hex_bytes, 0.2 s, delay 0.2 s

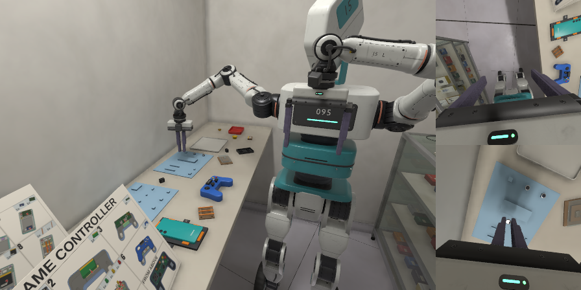R -206 530 1220, 0 100 1, 99 0 -11, 15. L 263 263 623, 0 100 0, -91 0 41, 128. Base. Camera 611, 0 38 92, 100 1 0

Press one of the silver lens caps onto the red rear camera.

57E7E5804805812664E81800800800800800800000800800800
